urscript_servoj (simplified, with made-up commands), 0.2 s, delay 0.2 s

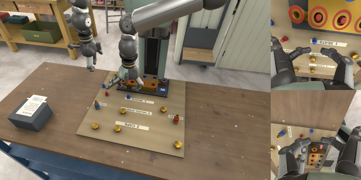R joints 122 45 -121 124 -72 16 -28, 436 -225 136, -4 0 -100, -97 -23 4, 24, tips 0 -22 129, 23 100 131, 0 20 131, -23 103 129. L joints 105 6 -113 95 -66 13 91, 494 -28 73, 0 -4 -100, -4 100 -4, 24, tips 0 21 128, 23 -101 131, 0 -20 130, -23 -103 129. Torso joints 743. Base. Camera 1013 140 618, -68 -18 -71, -24 97 -2
right: servoj([2.1251, 0.7773, -2.1067, 2.1602, -1.2641, 0.2825, -0.4933])
right: rq_move(206)
right: set_thumb([0.000, -0.022, 0.129])
right: set_index([0.023, 0.100, 0.131])
right: set_middle([0.000, 0.020, 0.131])
right: set_ring([-0.023, 0.103, 0.129])
left: servoj([1.8386, 0.1073, -1.9636, 1.6587, -1.1453, 0.2311, 1.5904])
left: rq_move(207)
left: set_thumb([0.000, 0.021, 0.128])
left: set_index([0.023, -0.101, 0.131])
left: set_middle([0.000, -0.020, 0.130])
left: set_ring([-0.023, -0.103, 0.129])
set_torso([0.743])
set_base([0.000, 0.000, 0.0000])

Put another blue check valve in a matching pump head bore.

right: servoj([2.1018, 0.8007, -2.1334, 2.1514, -1.2582, 0.2440, -0.4897])
right: rq_move(207)
right: set_index([0.023, 0.103, 0.129])
left: servoj([1.8072, 0.0824, -1.9785, 1.6324, -1.1259, 0.2053, 1.5909])
left: rq_move(206)
left: set_thumb([0.000, 0.022, 0.129])
left: set_index([0.023, -0.102, 0.129])
left: set_middle([0.000, -0.021, 0.130])
set_base([0.000, 0.000, -0.0001])
